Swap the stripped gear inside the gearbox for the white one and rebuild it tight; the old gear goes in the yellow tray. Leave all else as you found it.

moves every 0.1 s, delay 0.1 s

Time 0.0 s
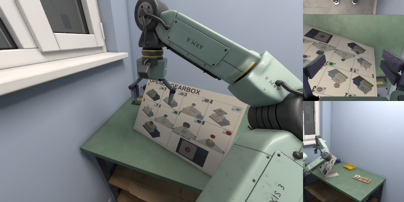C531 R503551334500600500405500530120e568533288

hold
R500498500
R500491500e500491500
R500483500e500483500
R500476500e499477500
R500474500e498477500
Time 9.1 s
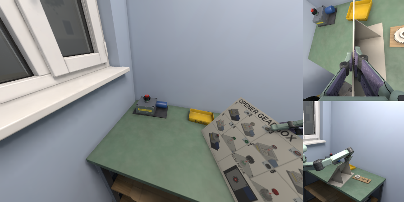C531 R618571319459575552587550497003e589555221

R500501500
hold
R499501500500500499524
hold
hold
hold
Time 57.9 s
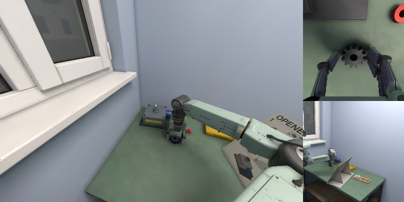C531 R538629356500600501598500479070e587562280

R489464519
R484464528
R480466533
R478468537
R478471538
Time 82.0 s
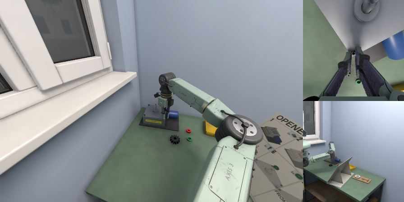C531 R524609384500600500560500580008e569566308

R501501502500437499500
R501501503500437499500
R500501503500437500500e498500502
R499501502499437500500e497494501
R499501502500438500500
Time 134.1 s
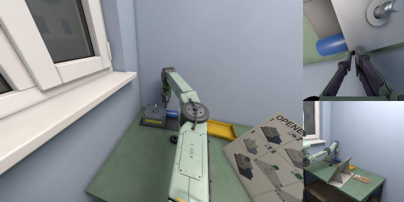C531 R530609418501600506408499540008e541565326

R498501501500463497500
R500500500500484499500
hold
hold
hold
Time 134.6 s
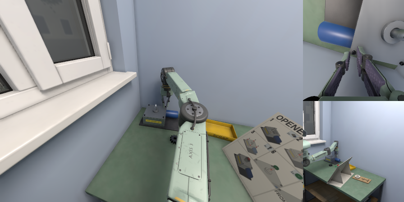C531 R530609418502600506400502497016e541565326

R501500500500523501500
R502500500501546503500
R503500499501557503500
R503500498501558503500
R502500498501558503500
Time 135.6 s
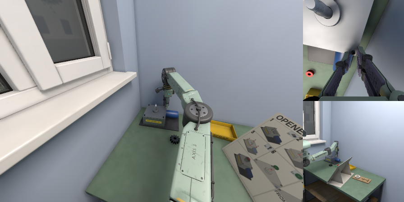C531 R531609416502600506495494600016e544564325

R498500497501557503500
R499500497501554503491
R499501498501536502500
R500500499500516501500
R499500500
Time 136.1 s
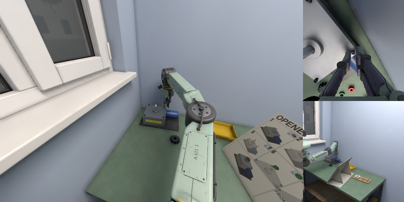C531 R530609415502600506578495562009e546563324

hold
hold
hold
hold
R501500501500477499500
R502500502500454498500
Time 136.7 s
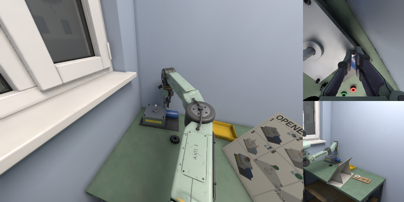C531 R530609415502600506578495563008e545563324

R502500503499442497500
R501500503499443496500
R500500504499441496500
R500500504499442497500
R499500503499442497500
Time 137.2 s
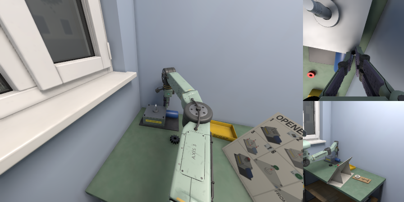C531 R531609416502600506487495599008e544564325

R499500503499442497500
R498500503499441496500
R497500502500441496500
R497500501500442497500
R497500501499446497508
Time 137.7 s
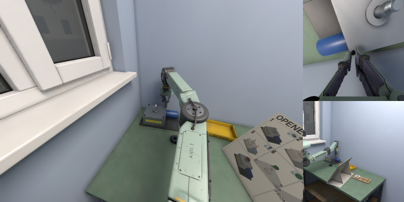C531 R530609418502600506408499539008e541565326

R498500500499464498500
R499501500499484499500
hold
hold
hold
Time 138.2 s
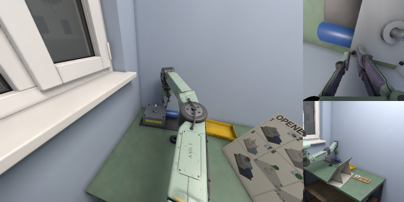C531 R529609418502600505400502497017e540565327

R502500500501523501500
R503500500501546503500
R503499499501557503500
R503499498501557503500
R502500498501558503500
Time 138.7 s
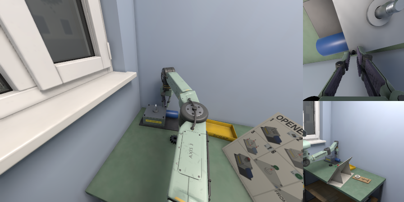C531 R530609418502600506417498556016e541565326

R502500497501558503500
R501500497501558503500
R501500497502557503500
R500500497502558504500
R499500497501558504500
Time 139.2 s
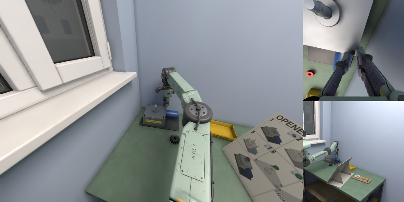C531 R531609416502600506496494600016e543564325

R499500497501558504500
R498500498501554503491
R499500498501535502500
R499500499500515501500
hold
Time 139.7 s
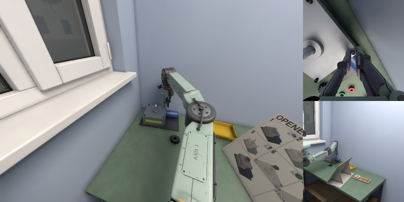C531 R530609415502600506577494563011e546563324

R500500500500501500500
hold
hold
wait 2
R501500501499477499500
R502500502499454497500
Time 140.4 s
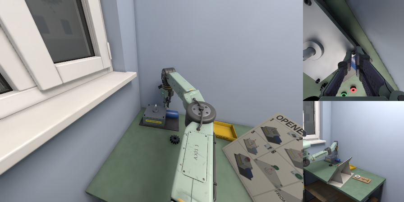C531 R530609415502600506579495561008e546563324

R502500503499443497500
R501500503499441497500
R501500503499442496500
R500500503500442496500
R499500503499441496500
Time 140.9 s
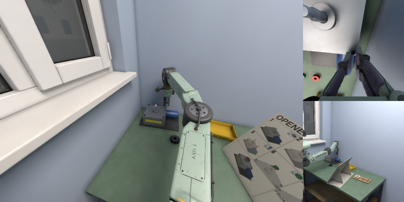C531 R531609416501600506498494600008e543564325

R499501503499442497500
R498501503499442497500
R498501502499442497500
R497501502499442496500
R497501501499446496508
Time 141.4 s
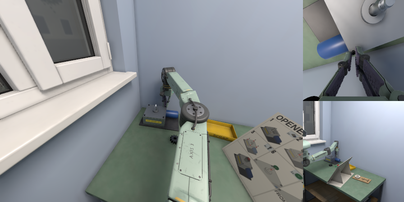C531 R530609418501600506412498548008e541565326

R498501501500464498500
R499501500500484500500
R500500500
hold
hold
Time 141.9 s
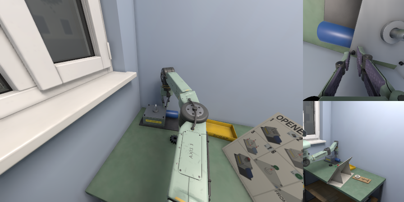C531 R529609418501600506400501497017e541565326

hold
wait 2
R502500500500522501500
R503500500501544502500
R503500499501553503500
R502500498501551503491
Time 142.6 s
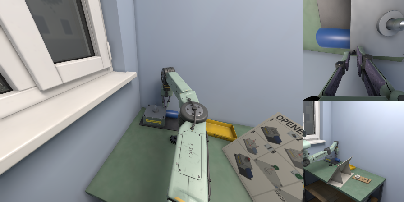C531 R530609418502600506403500526016e541565326

R502500499500534502500
R500500500500515501500
hold
hold
R500499500500500500500
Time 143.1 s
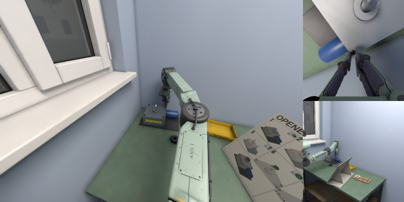C531 R531609417502600506428497570009e541565326

hold
R500500500
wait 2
R499500500500478499500
R498500501499457497500
R497500501499447497500
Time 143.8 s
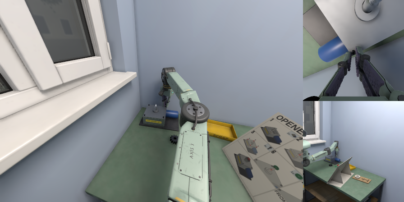C531 R530609418501600506421497561009e542565326

R497500501499449497507
R498500500499466498500
R499500500500486499500
R500500500
hold
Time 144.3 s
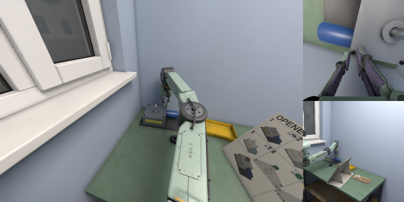C531 R529609418502600506400502497016e540565326

hold
hold
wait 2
R500493500
R500486499500502500510
R498481495500510501500
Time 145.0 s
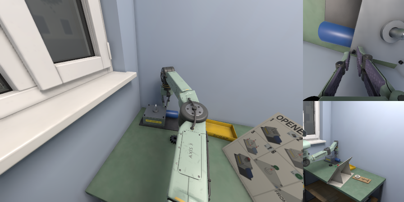C531 R529608418502600506400502497016e540565326

R496480491500520502500
R493477488501533502500
R490475487501543503500
R485474487501548504500
R481476487501550505500
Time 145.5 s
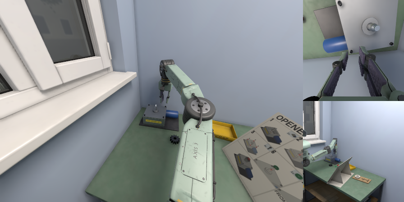C531 R526596413501600507413498548026e543559323

R475480489501551505500
R472486492501552505500
R468495498501552505500
R468503503500551505500
R469511507500551506500
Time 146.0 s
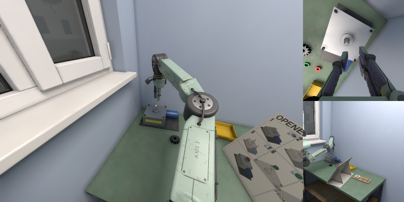C531 R512589409500600509485491598026e542553322

R473516511501552506500
R479521514501551506500
R482524516500551506500
R487525517500548506500
R492522517500543505500
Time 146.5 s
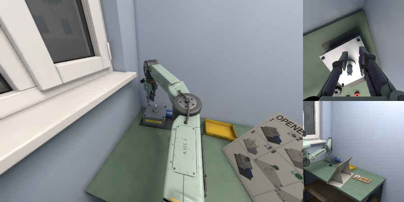C531 R500598415498600510570494572026e533556326

R496519515500533504500
R498516513501522503500
R500509508501511501500
hold
R500500500
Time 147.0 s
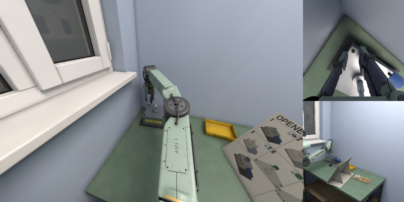C531 R499606422497599511594499535026e526562330

hold
R500500500500500500492
R499504499
R499508499
R500509499500499501500
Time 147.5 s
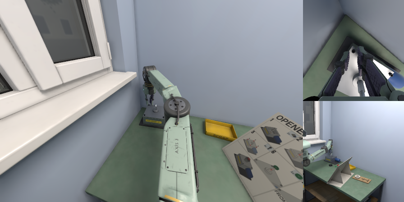C531 R498607421498599511594499535018e526562330

R500508500
R500505500
hold
R500501500500500500482
hold
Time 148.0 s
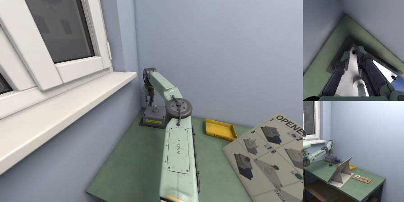C531 R498610421497599511594499535018e528563330

hold
hold
hold
hold
hold
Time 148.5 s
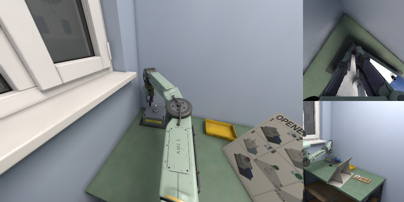C531 R498610421497599511594499535009e528563330

hold
hold
hold
R500501500501477497500
R501500501501454495500
R502500502501444494500
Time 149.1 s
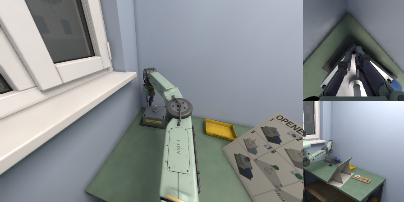C531 R499610422497599512584496554009e528563330

R501500502501442494500
R500500503502442494500
R500500503502441494500
R499500503502440493500
R499501503502441493500
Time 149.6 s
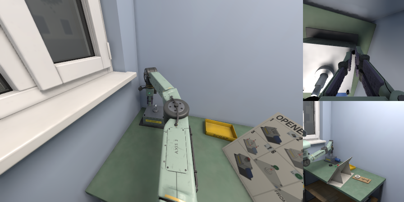C531 R499609423496599510497490599000e526565331

R499502504502443494500
R500502503501464496500
hold
hold
hold
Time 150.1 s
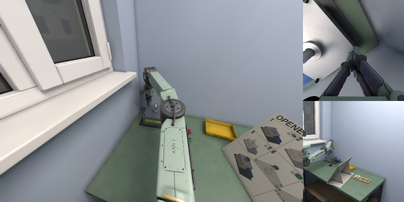C531 R499609424497599510437490577000e523565332

R500501500500500500500
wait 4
R500497500500501500526
R500494500
R501491501500500500500
R501491501
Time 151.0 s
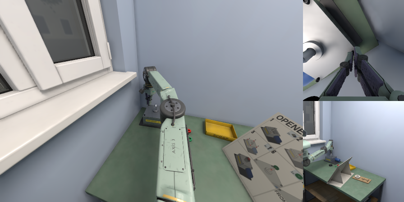C531 R499608424497599510437490577006e523565331

R500495500
hold
hold
hold
R501500499 B500501500
R503500497 B501503500
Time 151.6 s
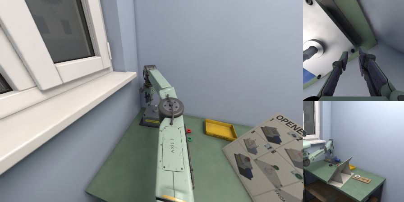C531 R499606424497599510437490577026e521564331

R506500495 B503507500
R508500494 B505510500
R508501493 B505511500
R507500493 B504510500
R506499495 B503507500
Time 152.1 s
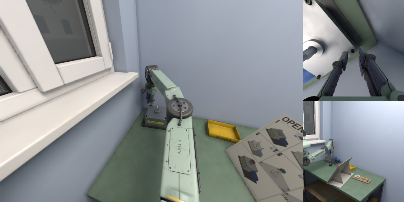C531 R502606421497599510437490577026e529563329

R503500497 B502504500
R501501499
hold
hold
hold
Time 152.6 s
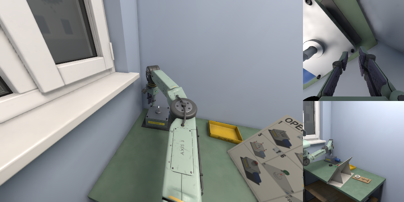C531 R503606420497599510437490577026e532563329

R500500500499509501500
R500500499499519502500
R500500499498529502500
R501500499497536503500
R500500499496542503500
